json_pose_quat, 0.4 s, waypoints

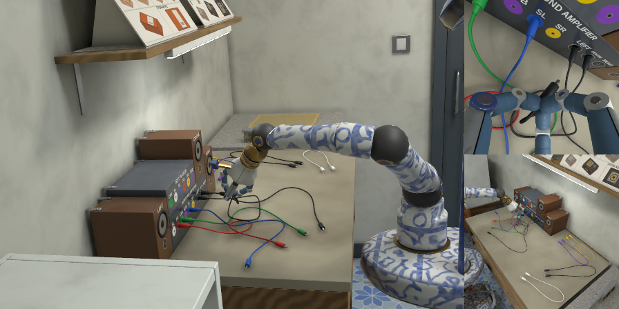R 601 151 92, 57 -22 -79, -3 -97 24, 1, tips 0 -9 133, 5 3 130, -7 6 134. Base. Camera 37 1524 687, 35 -89 -30, -94 -34 -8
{"arm": {"position": [0.601, 0.151, 0.092], "rotation": [0.123, 0.947, 0.021, 0.297], "gripper": 0.001, "thumb": [0.000, -0.009, 0.133], "index": [0.005, 0.003, 0.130], "middle": [-0.007, 0.006, 0.134]}, "base": [0.000, 0.000, 0.000]}

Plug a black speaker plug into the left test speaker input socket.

{"arm": {"position": [0.579, 0.266, 0.091], "rotation": [0.083, 0.936, 0.119, 0.322], "gripper": 0.000, "thumb": [0.000, -0.001, 0.128], "index": [-0.001, 0.000, 0.126], "middle": [0.004, -0.002, 0.125]}}
